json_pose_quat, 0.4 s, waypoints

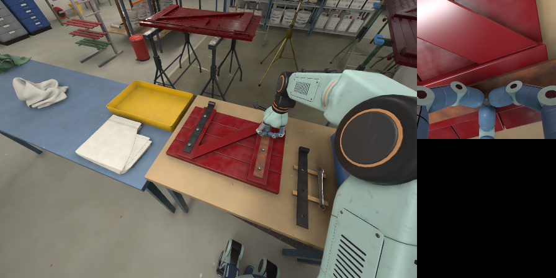R 526 201 49, -1 0 -100, 73 -69 -1, 8, tips 0 -12 132, 11 6 132, -9 6 132. Base. Camera 40 244 582, 52 27 -81, 46 -89 0
{"arm": {"position": [0.526, 0.201, 0.049], "rotation": [0.002, -0.919, -0.395, 0.007], "gripper": 0.008, "thumb": [0.000, -0.012, 0.132], "index": [0.011, 0.006, 0.132], "middle": [-0.009, 0.006, 0.132]}, "base": [0.000, 0.000, 0.000]}

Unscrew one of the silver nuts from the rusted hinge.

{"arm": {"position": [0.525, 0.200, 0.049], "rotation": [0.003, -0.644, -0.765, 0.004], "gripper": 0.000, "thumb": [0.000, -0.005, 0.127], "index": [0.001, 0.000, 0.125], "middle": [-0.001, 0.001, 0.125]}}
